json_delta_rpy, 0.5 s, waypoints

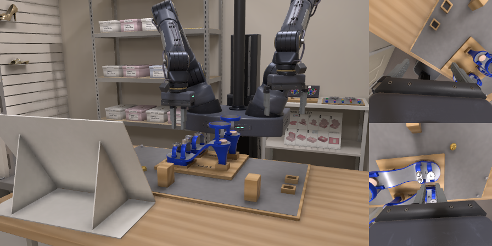R 485 -79 937, 0 0 -100, 0 -100 0, 24. L 401 270 994, 0 0 -100, 50 -87 0, 110. Base. Camera 1524 409 1199, -89 -40 -22, -40 91 -2

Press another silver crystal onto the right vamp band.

{"right": {"position": {"x": -32.4, "y": -185.1, "z": -58.8}, "rotation": {"roll": 0.2, "pitch": 0.1, "yaw": -1.9}}, "left": {"position": {"x": 0.1, "y": -0.7, "z": 0.1}, "rotation": {"roll": 0.1, "pitch": 0.0, "yaw": 0.0}}, "base": {"forward": 0.1, "left": -0.2, "turn_left": 0.0}}
